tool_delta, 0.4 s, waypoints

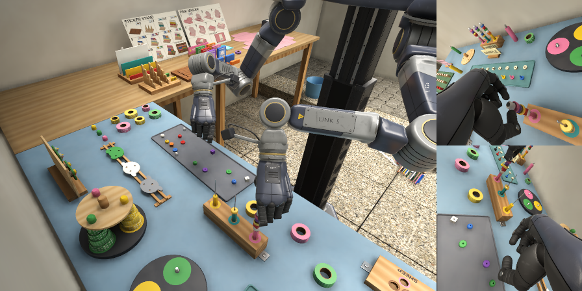R -28 501 676, 0 100 -3, 7 -3 -100, 10, tips 17 29 106, 18 66 108, 7 43 74, -10 40 66, -22 39 59. L 103 501 374, -1 100 -2, 5 3 100, 10, tips 18 -29 106, 18 -65 108, 6 -43 74, -10 -40 66, -22 -39 60. Base. Camera 1444, 0 62 79, 100 0 0

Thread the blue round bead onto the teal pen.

R500500500500500500501t500500500i500500500m500500500r500500500l500500500 L500503500500497402501t500500500i500500500m500500500r500500499l500500500 B500500500
